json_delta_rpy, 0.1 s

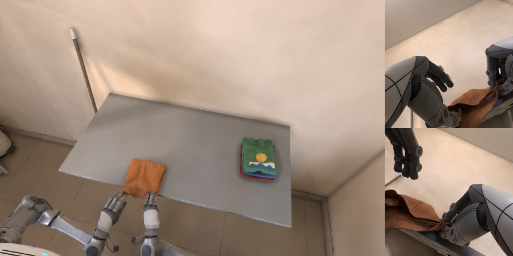R 491 -73 10, 93 25 -28, 27 5 96, 3, tips 17 39 135, 27 56 136, 3 59 138, -11 53 132. L 437 39 19, 95 -23 -20, -19 3 -98, 51, tips 13 -18 134, 25 -85 135, 7 -85 135, -12 -85 131. Base. Camera 104 -354 1104, 60 13 -79, 22 -97 1

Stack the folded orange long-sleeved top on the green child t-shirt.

{"right": {"grip": 0.00}, "left": {"position": {"x": 3.5, "y": -0.1, "z": -6.2}, "grip": 0.54, "index": {"index_x": 0.0, "index_y": -1.5, "index_z": 0.0}, "middle": {"middle_x": 0.0, "middle_y": -1.6, "middle_z": 0.0}, "ring": {"ring_x": 0.0, "ring_y": -1.5, "ring_z": 0.0}}}
